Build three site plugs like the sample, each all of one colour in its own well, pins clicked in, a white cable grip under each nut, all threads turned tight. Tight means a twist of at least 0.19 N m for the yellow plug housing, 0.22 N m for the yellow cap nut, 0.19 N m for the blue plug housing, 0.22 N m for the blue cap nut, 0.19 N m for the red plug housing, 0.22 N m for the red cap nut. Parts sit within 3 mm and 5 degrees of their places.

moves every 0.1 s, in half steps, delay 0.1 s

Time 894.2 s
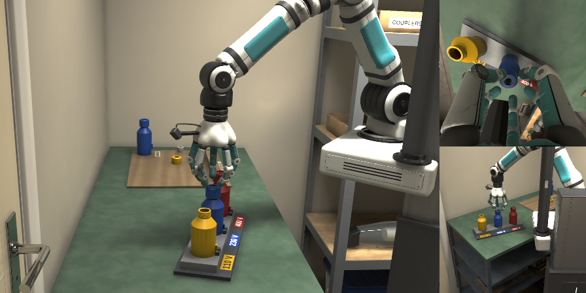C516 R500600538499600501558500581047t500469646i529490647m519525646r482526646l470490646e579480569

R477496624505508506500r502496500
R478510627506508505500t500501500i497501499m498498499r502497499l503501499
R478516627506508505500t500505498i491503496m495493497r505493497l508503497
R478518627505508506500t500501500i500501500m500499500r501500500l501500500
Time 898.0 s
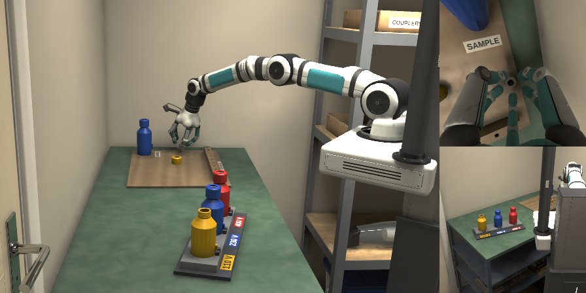C516 R466631726473593525585511552037t500474646i525492646m516522647r484522647l474492647e556544645

hold
hold
R501514498
R501528498
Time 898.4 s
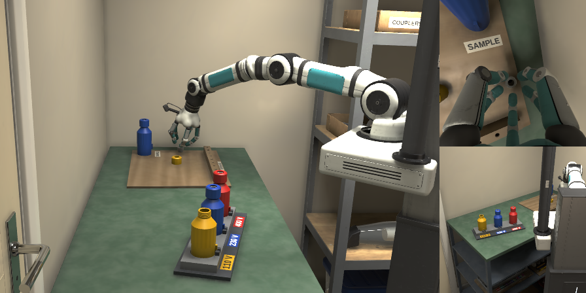C516 R466630726473593525585511552037t500474646i525492646m516522647r484522647l474492647e556544645

R501534498
R503524500
R504512498
R504502498
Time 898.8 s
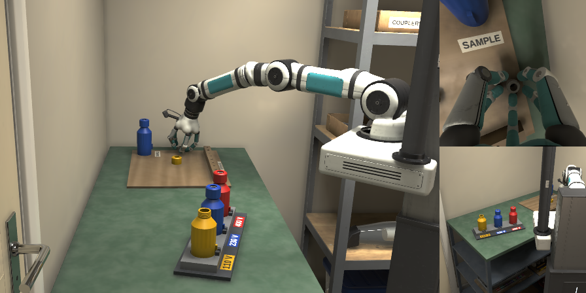C516 R466637726473593524585511552037t500474646i525492646m516522647r484522647l474492647e556549645

hold
Rt500501500i499500500m499499500r501498500l502501500
R503498500t500505500i495501500m497496500r503495500l505502500
Rt500508500i492502500m495493500r505493500l508503500
Rt500510500i490503500m494491500r503495500l510503500
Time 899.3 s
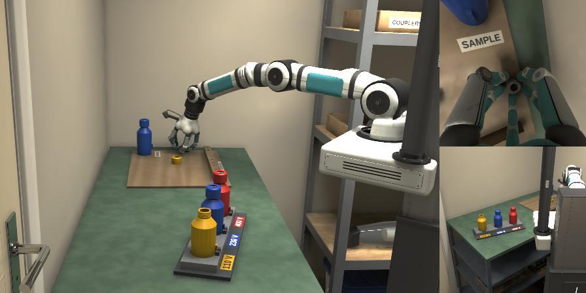C516 R466637726473593525585511552032t500476647i523492647m514520647r486519647l477493647e556549645

Rt500505500i495502500m497495500r504495500l505502500
Rt500501500i498501499m499498499r502498499l502500499
Rt500506496i490503494m494491494r507491494l510503494
Rt500513493i482506489m488484489r511484489l518506489
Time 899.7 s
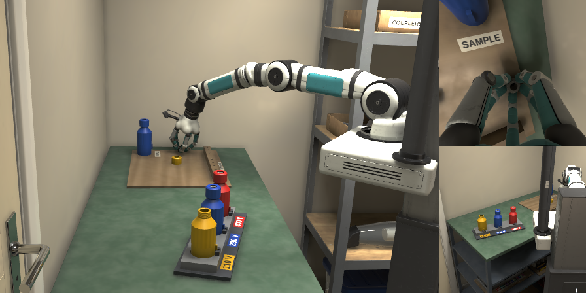C516 R466637726473593525585511552024t500481647i519494647m512516648r488516648l481494647e556549645

Rt500516490i477508485m486480485r514481485l522508486
R504500498r514482486
Ri479507487
Rr513482487l520507487
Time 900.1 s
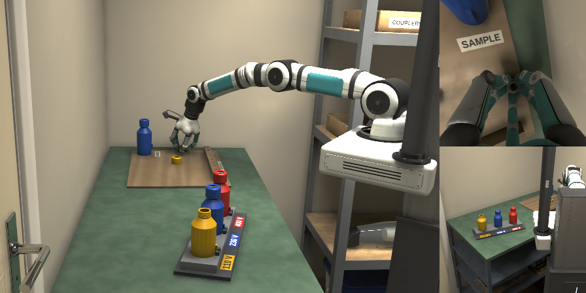C516 R466637726473593525585511552021t500482646i518494646m511515647r489515646l483494646e556549645

hold
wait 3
R502484494
R505466484
R507456455498496499500
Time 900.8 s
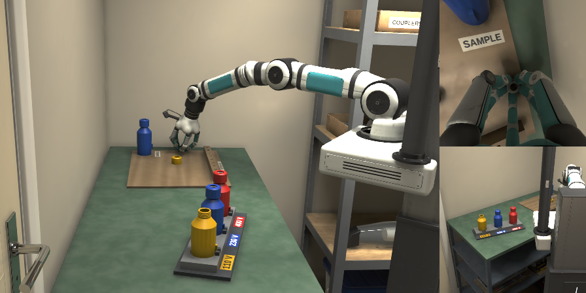C516 R466636725473593524585511552021t500482646i518494646m511515647r489515646l483494646e556548645

R513458424496492495500
R516466404495490494500
R517476389495490496500
R520486382498488499500
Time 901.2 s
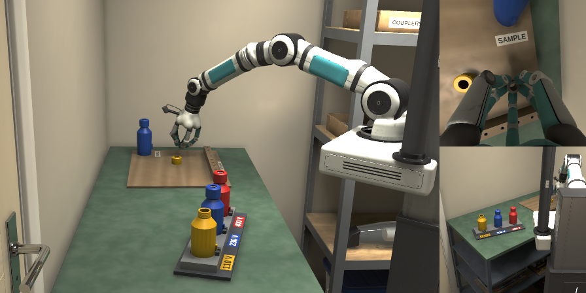C516 R468628708474594521582510556021t500482646i518494646m511515647r489515646l483494646e556528639

R522490373500486500500
R523492369500484500500
R523494369500484500500
R522496370500482503500
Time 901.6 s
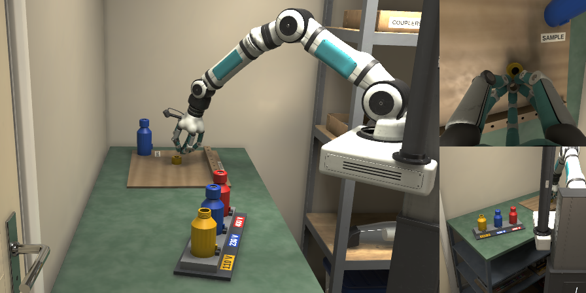C516 R471626681472594519576510564021t500482646i518494646m511515647r489515646l483494646e559509627

R522498370500482503500
R523502372502482504500
R521506375501480506500
R520514389501482506500m486480484r513483487l519508487
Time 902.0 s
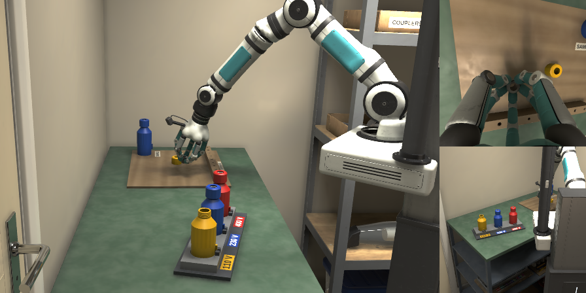C516 R475627653467593516566511574021t500482646i518494646m511515647r489515646l483494646e562497615

R516522411499486502500
R512528439497490498500
R506526466498494496500
R504518488
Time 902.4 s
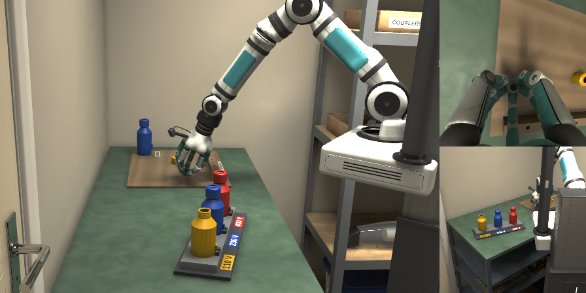C516 R477632636465593513559511580020t500482646i518494646m511515647r489515646l483494646e561495607

R502508497
hold
hold
hold
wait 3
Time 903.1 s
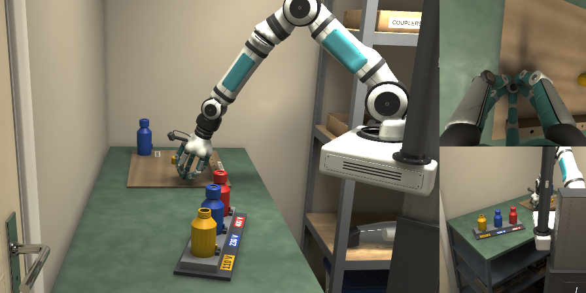C516 R477634635466593512559511580020t500482646i518494646m511515647r489515646l483494646e560496607

R503498502
hold
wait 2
R503506502501500498500
R504514501503500500500
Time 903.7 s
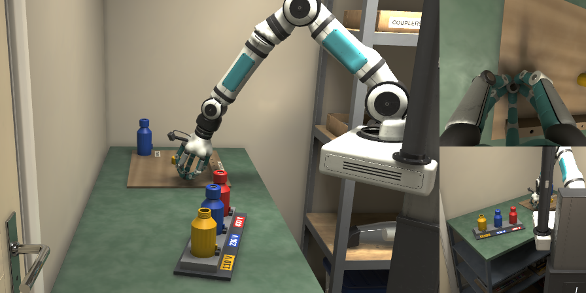C516 R477634636466593512559511580020t500482646i518494646m511515647r489515646l483494646e560496607

R504516501503500500500
R503512500t500512494i484506491m489485489r510487491l515506492
R502506501t500504498i494502498m496494497r503495498l505502498
R503500500500498500500t500499500i501500500m501500500r499500500l499500500
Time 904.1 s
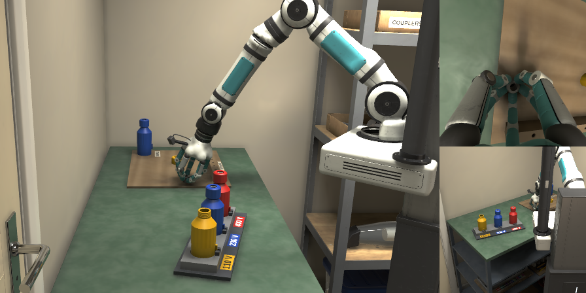C516 R478637636466593514559509580021t500482646i518494646m511515647r489515646l483494646e558498607

R504498501501496498500
R503498502501496498500t500499499i500500499m500500499r500500499
R500498503498498493500i500500499m500500499r500501499l500500499
R499498502494500485500t500497499i502499499m501502499r499502499l498499499
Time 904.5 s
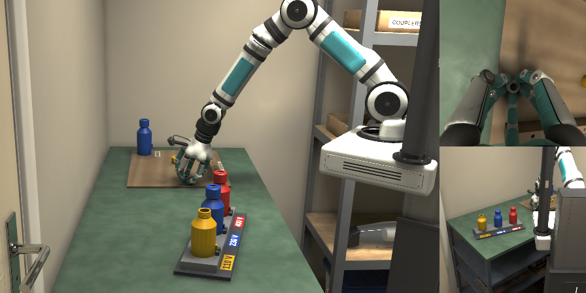C516 R478637636467593514557508582025t500480646i520493647m513517647r488516647l481494646e558498607

R499498502492500478500t500493501i506498500m504506500r496506500l493498500
R499498502490500474500t500493501i509497500m505507500r496506500l491497500
R499498502489500471500i506498501m503505500l494498501
R496496502489500471500t500498500i502499501m501502500
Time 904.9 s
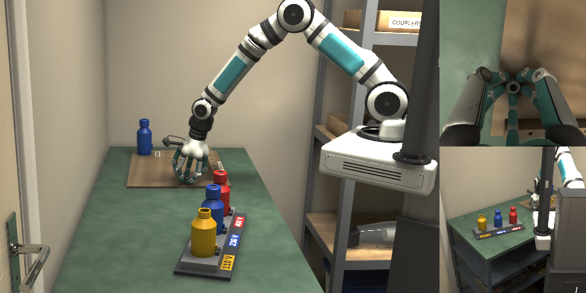C516 R478638636481598508558505581036t500474646i525492646m515521647r485521646l476492646e556501609

R499496502488500476500t500499500
R499498502492500481500
R502498501496500489500
hold
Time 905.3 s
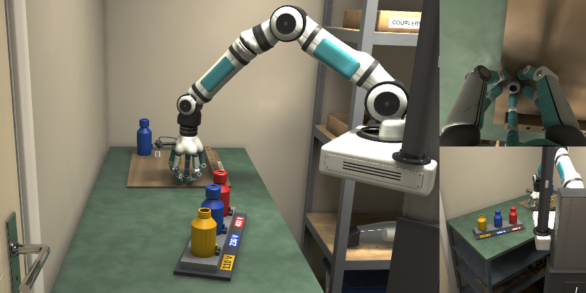C516 R477637636498600500558501581040t500472647i527491647m517523647r484523646l473491647e551508610

hold
hold
hold
R502498501500498500500t500503500i496502500m498497500r501498501l503501500
Rt500507500i493503500m496494500r503495501l507502500
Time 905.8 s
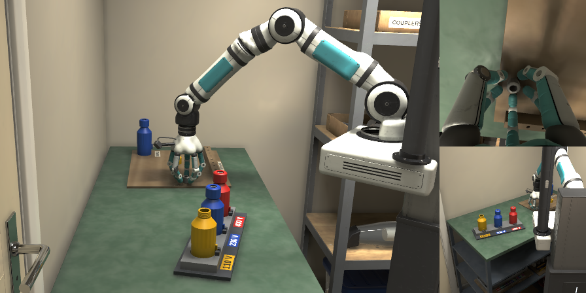C516 R477637636500600500558500581040t500472647i527491647m517523647r484523646l473491647e551509611

Rt500510500i490504499m494492500r505492500l510503500
Rt500510500i494502500m494491500r507491500l510504500
Rt500505500i494502500m497495500r504495500l505502500
Rt500501499i498500499m499498499r501498499l502501499
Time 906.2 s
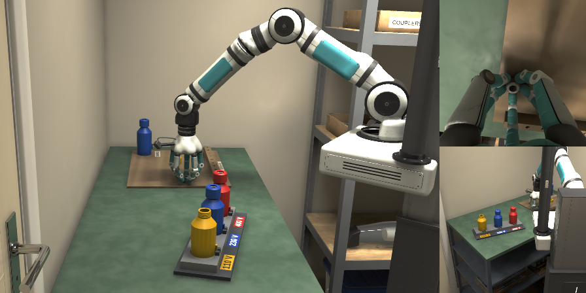C516 R477637636500600500558500582024t500481647i519494647m512516647r488517647l481494647e551509611

Rt500507496i490503494m493491494r506492494l510503494
Rt500513493i483506489m488485489r511485489l518506489
Rt500516490i478508486m486481485r514481485l522507485
Rl522507486
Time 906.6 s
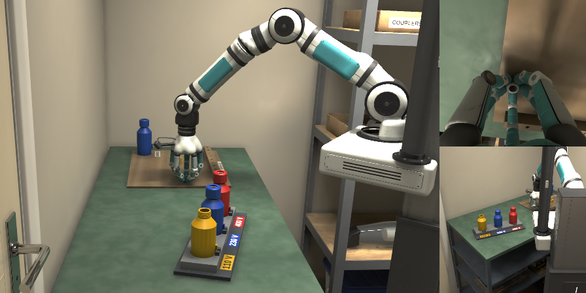C516 R477637636500600500558500582021t500482646i517494646m511515647r489515647l483494647e551509611

R503494500t500515491r513482487l521507487
R503480500i479507487
R504460498
R507428485
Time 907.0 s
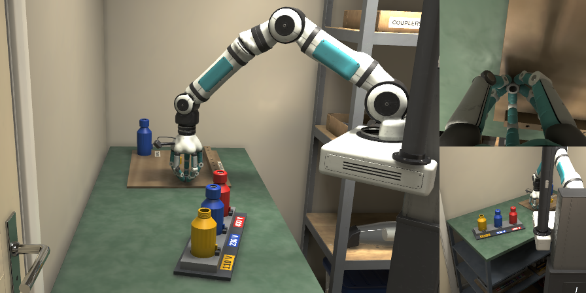C516 R477636636500600500558500582020t500483646i517495646m511515646r489515646l483494646e551508610

R508404466
R512400436500502500500
R517412412500504500500
R519432393500504500500
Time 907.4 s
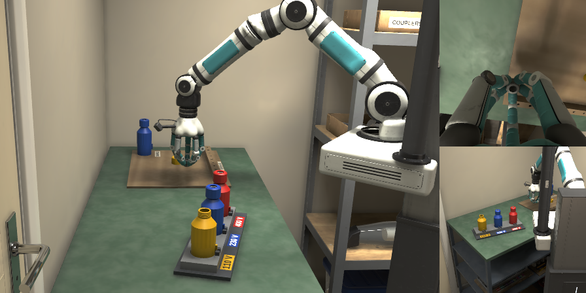C516 R478619629500600500558500581020t500483646i517495646m511515646r489515646l483494646e558497605

R522450383498504499500
R523466376498504499500
R523476376
R524482374498504499500
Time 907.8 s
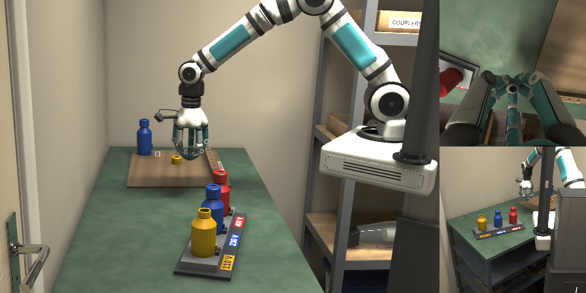C516 R482607604500600500561500580020t500483646i517495646m511515646r489515646l483494646e566487593

R524482374
R522482373498504499500
R522482373
R523482372499502502500
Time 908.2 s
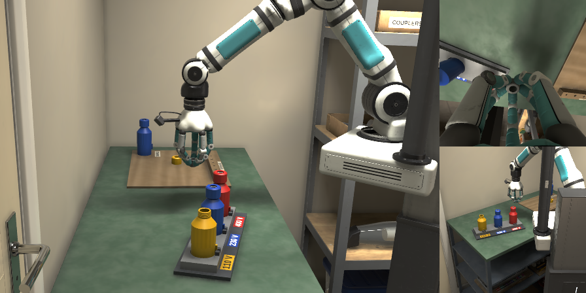C516 R486604577501600500563499578020t500483646i517495646m511515646r489515646l483494646e570484583

R523480372499504502500
R524480374
R524482374498504499500
R524484374
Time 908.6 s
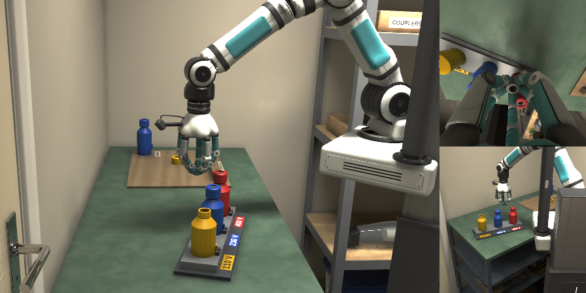C516 R490600549500600500564500577020t500483646i517495646m511515646r489515646l483494646e573483573

R522486373
R523492376498502499500
R522498383498504499500
R519510403499504502500l520508487
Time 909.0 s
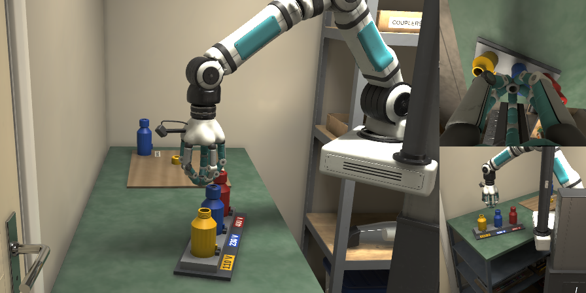C516 R494598522501600500566499575020t500483646i517495646m511515646r489515646l483494646e573486562

R515520428499502502500
R509522459
R505518481
R502512497
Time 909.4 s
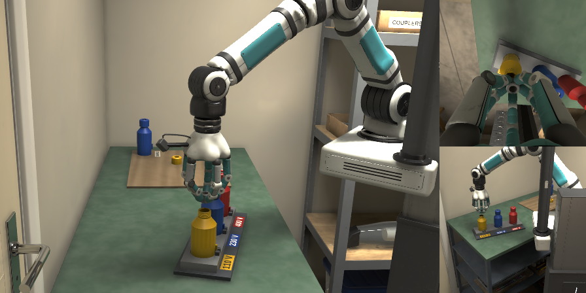C516 R496601506500600500567499574020t500483646i517494646m511515646r489515646l483494646e572490554

hold
hold
hold
hold
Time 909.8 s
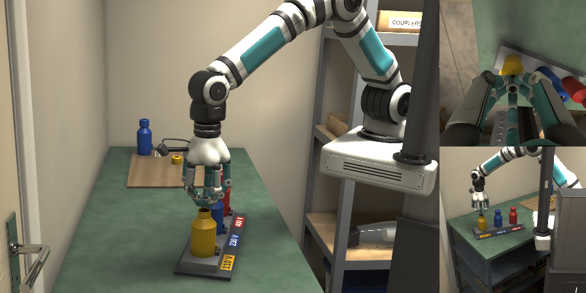C516 R496603505500600500567500574020t500483646i517494646m511515646r489515646l483494646e571491554

R502500501
R502506501502500501500
R502510501
R503510500502500501500
R503510500
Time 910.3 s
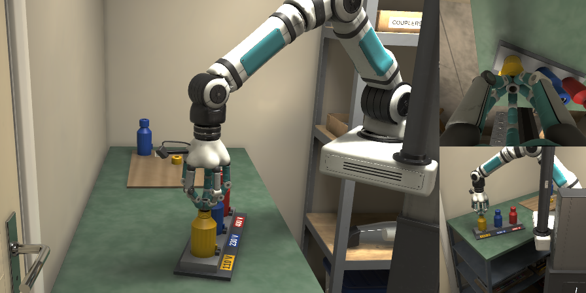C516 R496605505500600501567499574020t500483646i517494646m511515646r489515646l483494646e571491553

R502510501502500501500
R502510501
R502508501
R502504501
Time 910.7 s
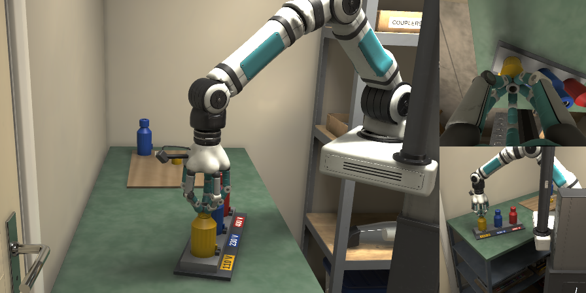C516 R496607505500600502567499574020t500483646i517494646m511515646r489515646l483494646e570492552

R503500502
hold
hold
R502500501t500512494i482507489m488484488r511485489l517506490
Rt500505497i492503496m495493495r505493496l507503496
